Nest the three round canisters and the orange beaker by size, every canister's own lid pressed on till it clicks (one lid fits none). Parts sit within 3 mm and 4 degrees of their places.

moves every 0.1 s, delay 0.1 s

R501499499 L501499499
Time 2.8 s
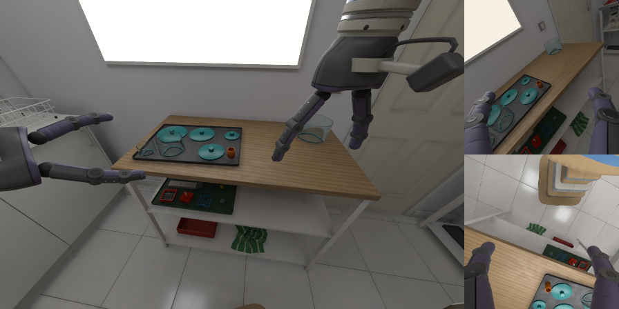C538 R533541303500600500403500477126t500426646i500574647e580480271 L446543308562530572561538431126t500575646i500426647e361550239 E487537

R501496499 L501496499
R501490499e499491501 L501489499e502494504
R502482498e500482501 L502480498e503487505
R502475498e498477499 L502474499e503481506
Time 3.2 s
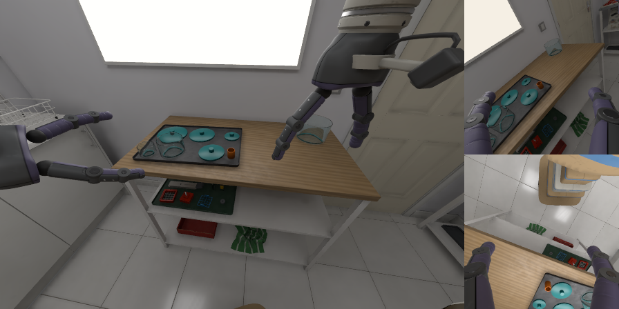C538 R533541303500600500403500477126t500426646i500574647e579481271 L446543308562530572561538431126t500575646i500426647e361551240 E487537

R502473499e495476497 L502472499e503479506
R501474499e495477498 L501474499e503480505
R500477499e497478500 L501476499e502481503
R501479499e499480502 L501479499e502482502
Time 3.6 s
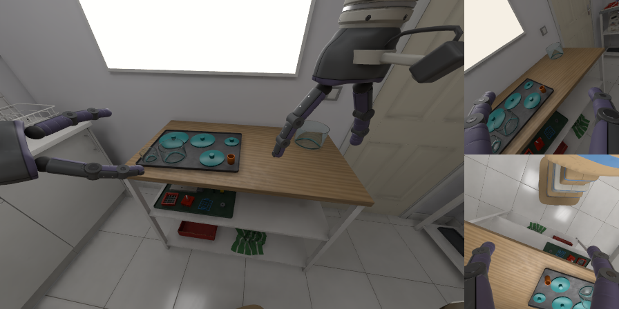C538 R533540303500600500403500477126t500426646i500574647e578480270 L446541309562530572561538431126t500575646i500426647e362552242 E487537

R502482499e502481505 L501482499e501485501
R502490499e504487506 L502489499e501492500
L502496499
R501499499
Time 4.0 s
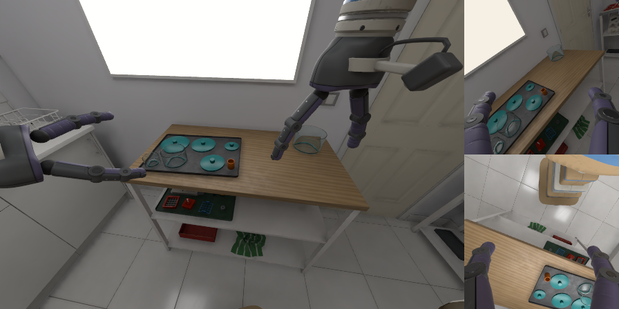C538 R533542304500600500403500477126t500426646i500574647e579480272 L446544309563530572561538431126t500575646i500426647e363553243 E487537

hold
hold
hold
B502502501
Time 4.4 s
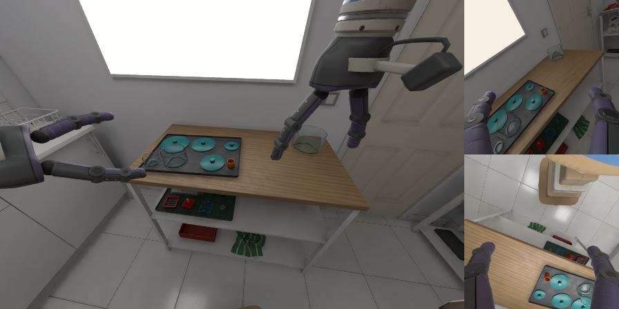C538 R533542304500600500403500477126t500426646i500574647e579480272 L446543309562530572561538431126t500575646i500426647e363553243 E487537

B507507502
B513513504
B520519506
B526525508
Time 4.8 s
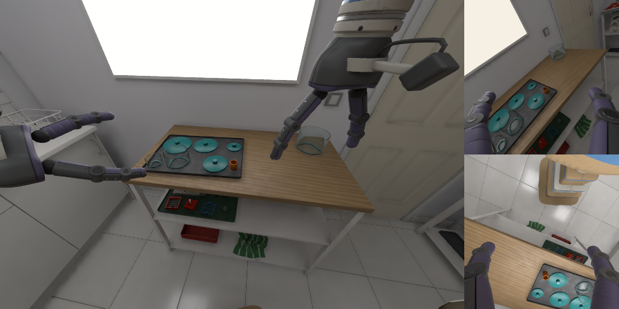C537 R533542304500600500403500477126t500426646i500574647e579480272 L446543310562530572561538431126t500575646i500426647e363553243 E487537

B531531510
B535536512
B540540513
B543543514
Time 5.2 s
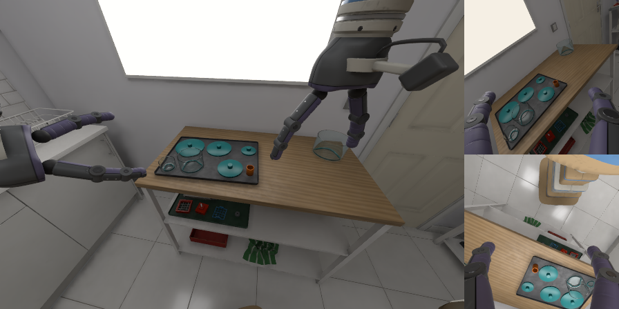C538 R533542304500600500403500477126t500426646i500574647e581480270 L446543309562530572561538431126t500575646i500426647e365553242 E487537

B545545514
B546545515
B547546515
B546546515
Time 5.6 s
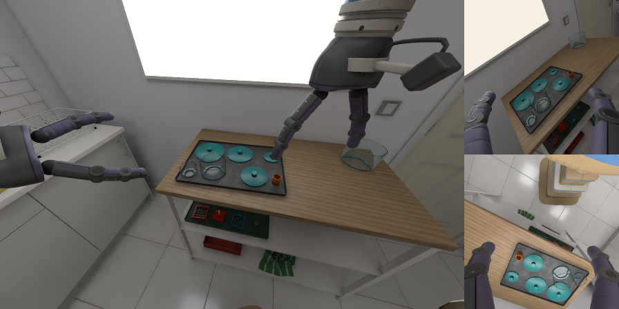C538 R533542304500600500403500477126t500426646i500574647e582480270 L446543309562530572561538431126t500575646i500426647e366553242 E487537

B544545514
B540541513
B539538512
B534533511
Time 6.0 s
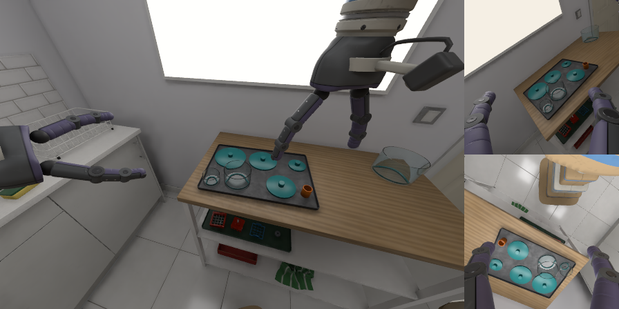C538 R533541303500600500403500477126t500426646i500574647e580480271 L446543309562530572561538431126t500575646i500426647e363553242 E487537

B528528509
B523523507
B517517506
B510510504
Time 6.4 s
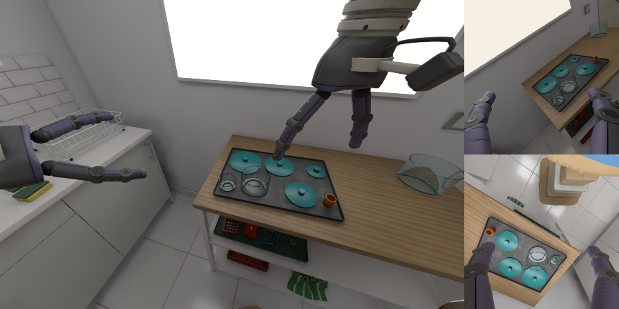C538 R534541303500600500403500477126t500426646i500574647e581480270 L446543309562530572561538431126t500575646i500426647e365553242 E487537

hold
hold
hold
E489500
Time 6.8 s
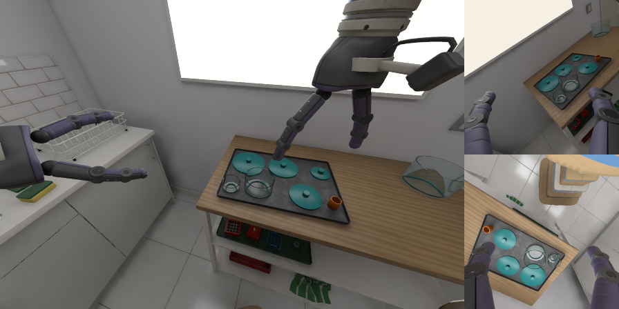C538 R534541303500600500403500477126t500426646i500574647e580480272 L446543309562530572561538431126t500575646i500426647e363553243 E487537

E465502
E434503
E413504
E412504
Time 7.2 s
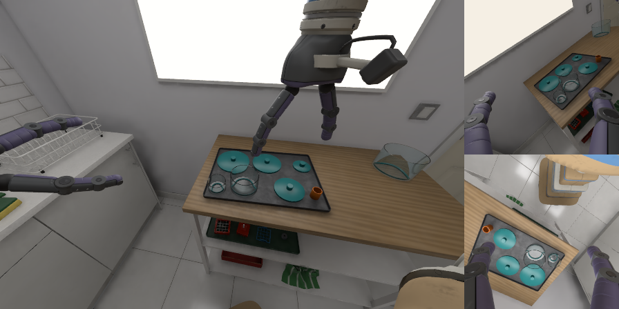C538 R521541309500600500408500462126t500426646i500574647e571480284 L434543300550530581572538442126t500575646i500426647e362553221 E478538

E435503
hold
hold
hold
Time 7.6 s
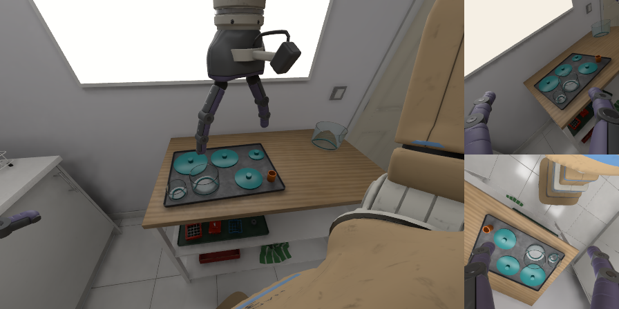C539 R499541312500600500421500438126t500426646i500574647e553479302 L417543280527530592585538463126t500575646i500426647e369552186 E462539

hold
hold
hold
R506506506501492499500t500502500i500498500e502500500
R511514513501485497500t500512500i500488500e504500501
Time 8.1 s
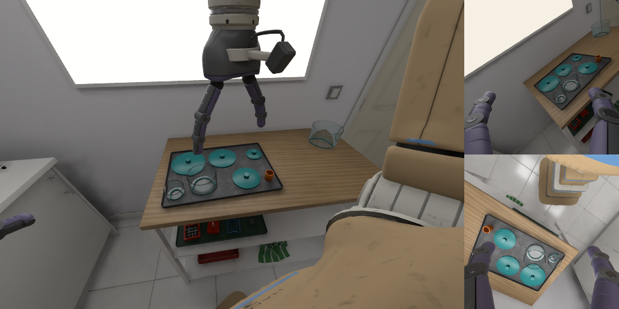C539 R498541312500600500423500437126t500426646i500574647e553479302 L417543280526530592585538463126t500575646i500426647e369552184 E462539

R513517517501482497500e504502504
R513517517501481497500t500510499i500489499
R513517517502481497500t500507499i500490499
R513517517502481496500t500506500i500489500
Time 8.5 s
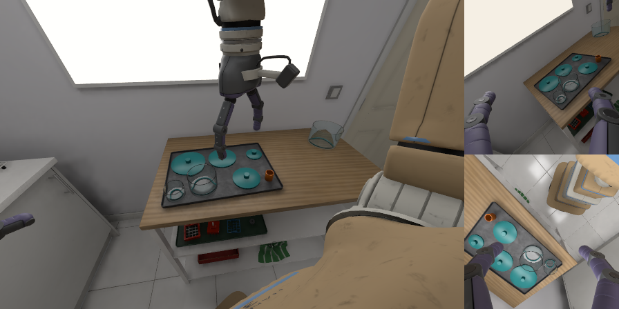C539 R503549319505600502443505418105t500439646i500560647e555480304 L416543280526530592585538463126t500575646i500426647e369552184 E462539

R513516516502481496500t500506500i500488500
R513516516502481497500t500506500i500487500
R513517516502481497500t500507500i500488500
R513517516502481497500t500508500i500495500
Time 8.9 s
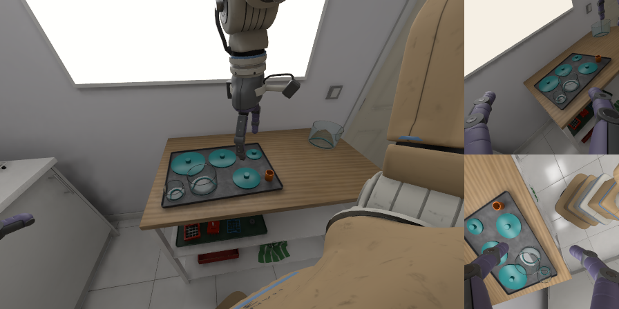C539 R508556327509599506468509406083t500446646i500546647e557482307 L417543280526530592585538463126t500575646i500426647e369552184 E462539

R513517516502481496500t500508500i500495500
R513517516502482496500t500508500
R513517516502481497500t500508500i500497500
R513517516502481497500t500503500i500489499
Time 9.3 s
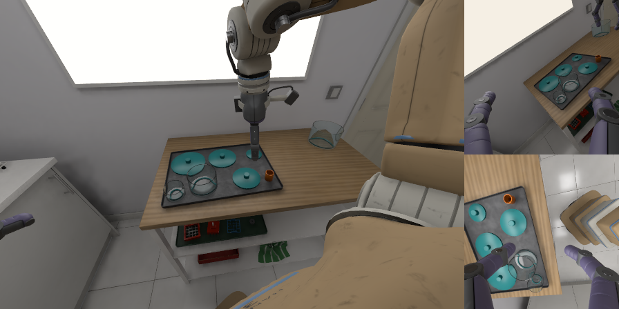C539 R513564334512599511495512401067t500456646i500540647e558484311 L417543280526530592585538463126t500575646i500426647e369552184 E462539

R513516516502481497500t500503500i500499500e504509514
R513516516502481497500t500509499i500488498
R513517516502481497500t500502500i500504500
R513517516502482496500e506515516
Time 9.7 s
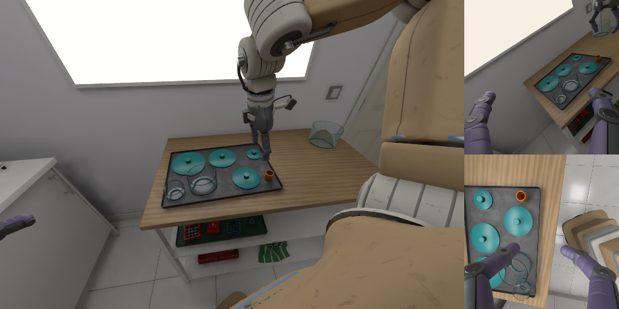C539 R518572341512598517524514404052t500464646i500532646e561488316 L417543280526530592585538463126t500575646i500426647e369553184 E462539

R513517516502481496500i500507501e506516517
R512517516502481497500
R512517515502481497500
R512518515502481497500
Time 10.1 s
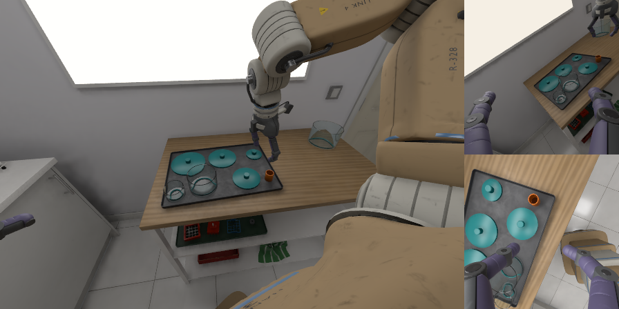C539 R522579348512597522547514413060t500461646i500538646e565494322 L417543280526530592585538463126t500575646i500426647e369553184 E462539

R512517515502482497500
R512518515502482496500e511519514
R512518514503481496500
R513518515503481497500
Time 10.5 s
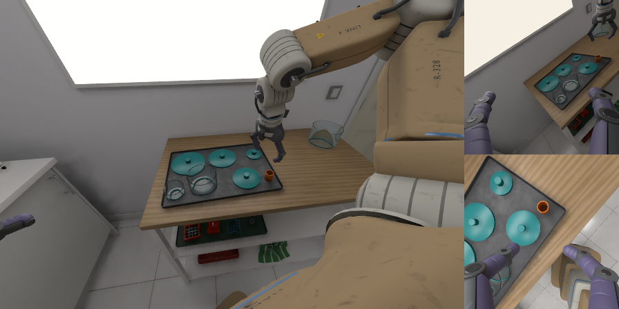C539 R527588356510596527572512432060t500461646i500538646e569500327 L417543280526530592585538463126t500575646i500426647e369552184 E462539

R512518515502481497500
R512519514502481497500e514521509
R512519514502481496500e516525510
R512519514502481496500e516527509
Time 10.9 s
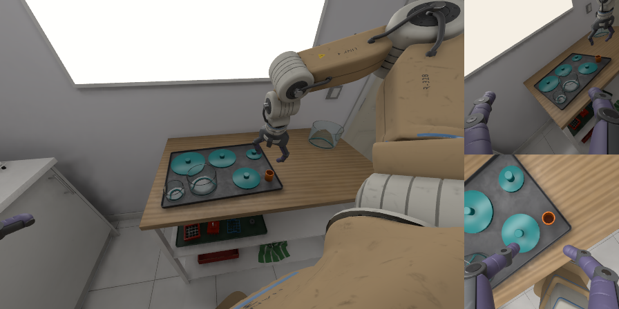C539 R532596362506595532589509455060t500461646i500538646e575508331 L417543280526530592585538463126t500575646i500426647e369552184 E462539

R511519514502481497500e517526506
R510519513502481497500e517528505
R510521512502481497500e517530504
R510521512502481497500e517531502
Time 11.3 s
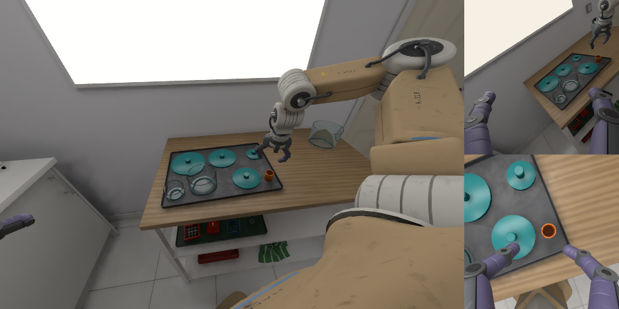C539 R536604368502594534597506478060t500461646i500538646e582520334 L417543280526530592585538463126t500575646i500426647e369552184 E462539

R509521511503481497500e517531500
R509523510503482497500e514530499
R507523507502488498500e510524499
R505521505501494499500e503517501
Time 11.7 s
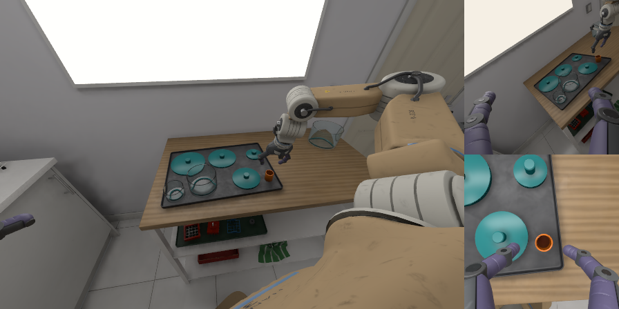C539 R540616374497593537600500507060t500461646i500538646e590533334 L417543280526530592585538463126t500575646i500426647e369552184 E462539

R502512502
hold
hold
R500498498
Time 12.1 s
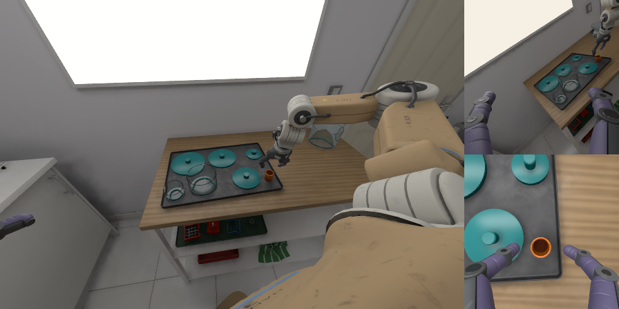C539 R541620375496593537599500510060t500461646i500538646e591538334 L416543280526530592585538463126t500575646i500426647e369552184 E462539

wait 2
R500498498
R499497498
R499497498
hold
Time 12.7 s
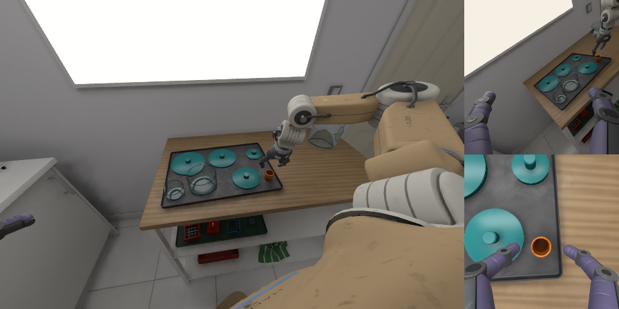C539 R541620375496593537599500510060t500461646i500538646e591538334 L417543280526530592585538463126t500575646i500426647e369552184 E462539

hold
R500511498t500504500i500496500
R500523498500499500500t500505500i500495500e497514504
R501525499t500505500i500495500e498515503
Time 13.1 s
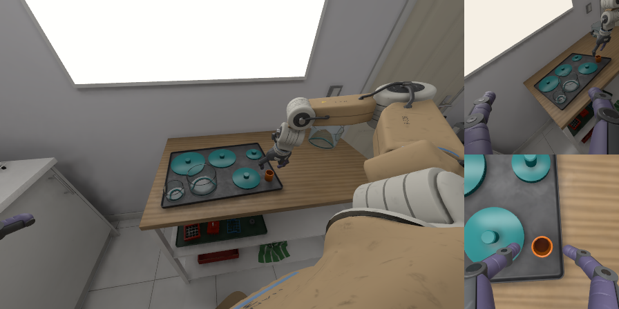C539 R540622375496593537599500510060t500462646i500538647e591538334 L417543280526530592585538463126t500575646i500426647e369552184 E462539

R502520499t500505500i500495500e499512502
R500510498t500505500i500495500e498506502
R500502498t500505500i500495500e499504502
Rt500505500i500495500
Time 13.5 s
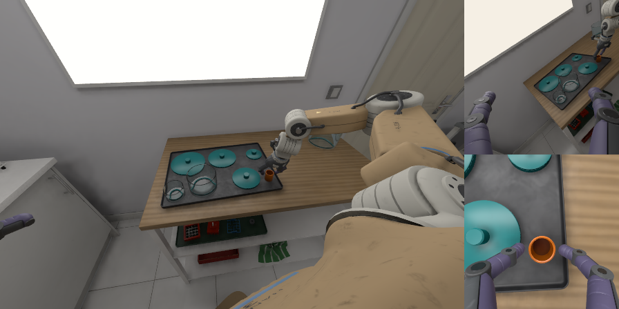C539 R540631375496593537599500511045t500469646i500531647e590543335 L417543280526530592585538463126t500575646i500426647e369552184 E462539

Rt500505500i500495500
Rt500505500i500495500
Rt500505500i500495500
Rt500501500i500499500
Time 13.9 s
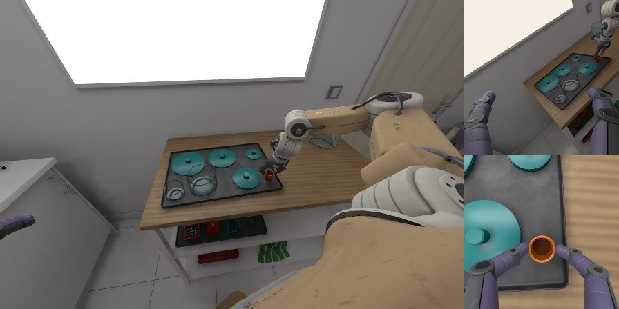C539 R540631375496593537599500511036t500474646i500527647e590543335 L417543280526530592585538463126t500575646i500426647e369552184 E462539

Rt500503499i500494498
R500496499t500505498i500491497
R499485499
R496472498500498500500t500506498
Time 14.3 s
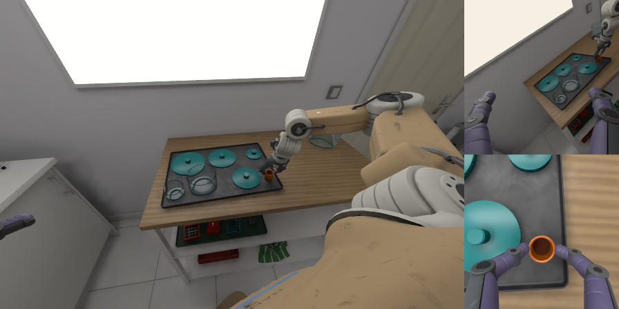C539 R540630375496593537599500511033t500475646i500525646e590543335 L417543280526530592585538463126t500575646i500426647e369552184 E462539

R490460496500494499500
R481455494500489499500
R470458492500486500500
R461465490500485500500e475476510
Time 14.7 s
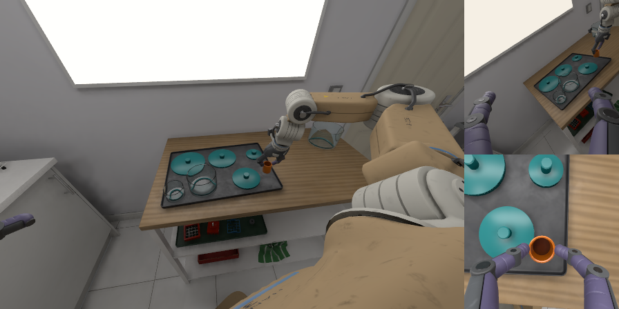C539 R534614373492593537598500522033t500475646i500525646e590539334 L417543280526530592585538463126t500575646i500426647e369553184 E462539

R454473489500485499500e466471512
R450481488500486499500e463474512
R448489487499486500500
R448493487499485500500
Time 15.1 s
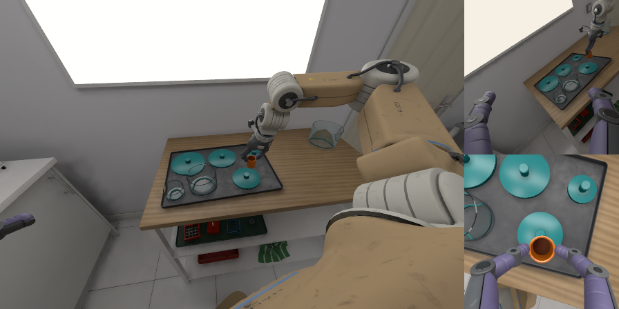C539 R515604369485593534591499542033t500475646i500525646e578529339 L417543280526530592585538464126t500575646i500426647e369552184 E462539

R448495487500485501500
R447495487500485501500
R448495487500486500500
R448495487500486501500
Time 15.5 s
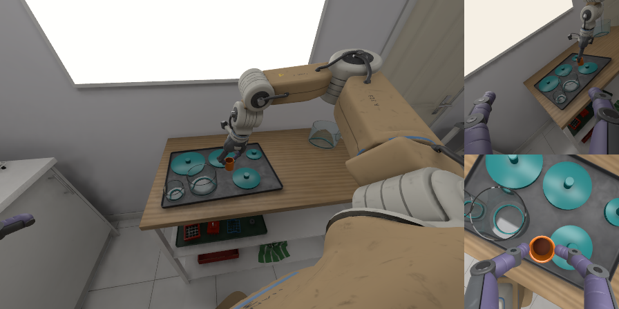C539 R492603364478593530580499561033t500475646i500525646e561525342 L417543279526530592585538464126t500575646i500426647e369552184 E462539

R447495487500485501500e458494498
R448495488500485501500
R448495487500485501500
R448497487500486501500
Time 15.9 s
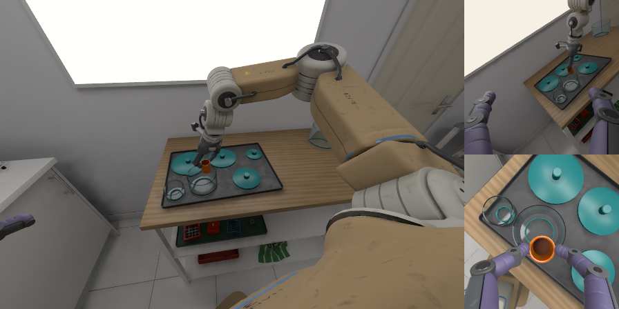C539 R472602359473593525567499574033t500475646i500525646e543522341 L417543279526530592585538464126t500575646i500426647e369552184 E462539

R448500488500486501500
R450506488500486501500
R454514490501486501500
R462522492501486501500
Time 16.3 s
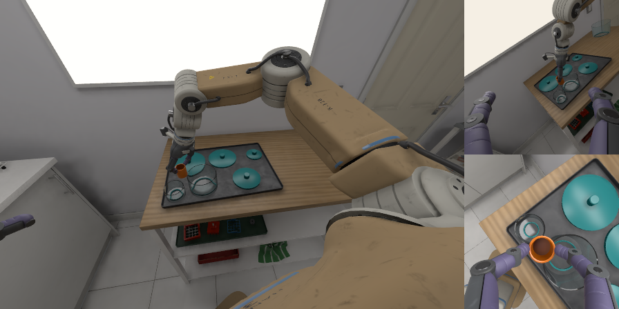C539 R447603353468593517548500588033t500475646i500525646e525524337 L417543279526530592585538464126t500575646i500426647e370552184 E462539

R476526494501489501500
R490524498500492501500
R499516500
hold
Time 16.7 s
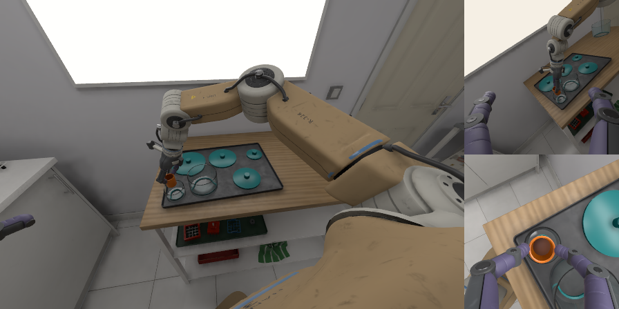C539 R438614351466593512534500594033t500475646i500525646e514531334 L417543279526530592585538464126t500575646i500426647e370552184 E462539

hold
hold
hold
hold
hold
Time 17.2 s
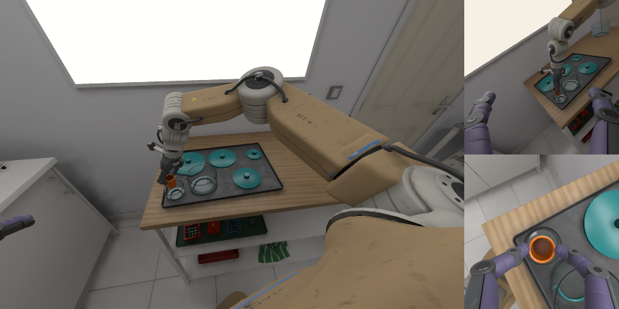C539 R438614351465593512534500594033t500475646i500525646e514532334 L417543279526530592585538464126t500575646i500426647e370552184 E462539

R504499501
hold
hold
hold
R502507499
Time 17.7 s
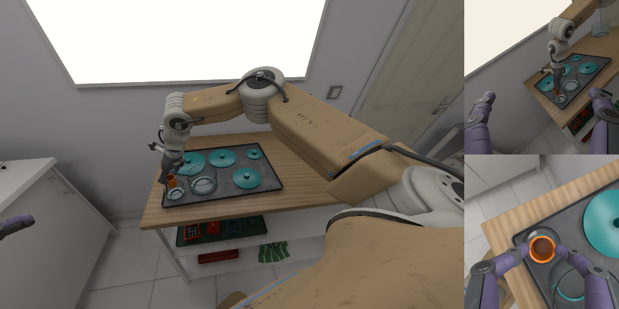C539 R438614352465593512534500594033t500475646i500525646e515532334 L417543279526530592585538463126t500575646i500426647e370552184 E462539

R502516500
R502521500
R502522500
R502520499
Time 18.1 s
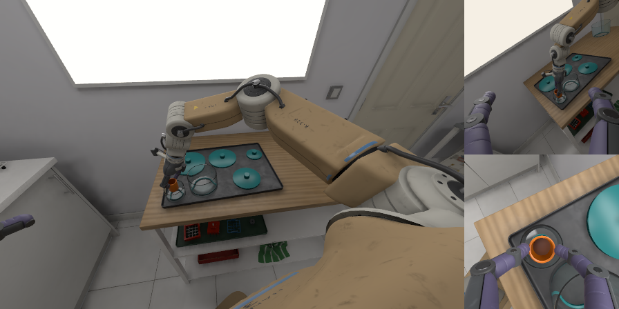C539 R438620352466593512534500594033t500475646i500525646e514536334 L417543279526530592585538464126t500575646i500426647e370552184 E462539

R502517499
R502511500
R502508500
hold
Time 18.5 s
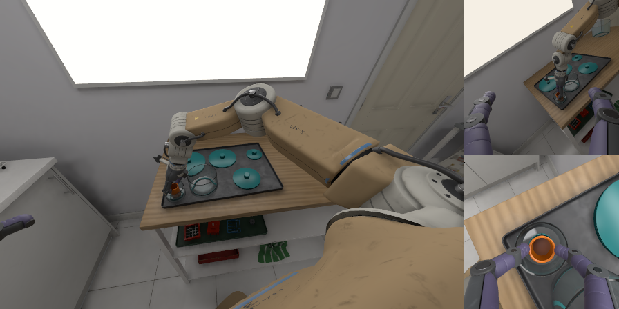C539 R438628352466593512534500594033t500475646i500525646e513541334 L417543279526530592585538463126t500575646i500426647e370552184 E462539

R502500499
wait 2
Rt500503499i500496499
R502498500t500499500i500499500
R502497500t500498500i500502500
R502497499t500498500i500503500
